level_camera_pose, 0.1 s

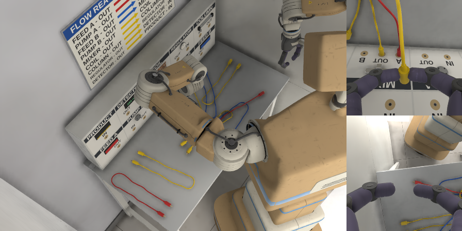R 366 1159 884, 14 98 -15, -73 0 -68, 22, tips 0 -20 130, 0 19 130. L -117 1233 769, -39 89 24, -51 0 -86, 7, tips 0 12 129, 0 -12 130. Base. Camera 1390, -7 86 50, 100 9 0
R592790471514598485427500432022t500500500i500500500 L471808442461589524449500414007t500500500i500500500 B500500500

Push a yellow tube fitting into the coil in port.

R591790471514598485427500432023i500501500 L466806451463589527441500420000t500489493i500519488
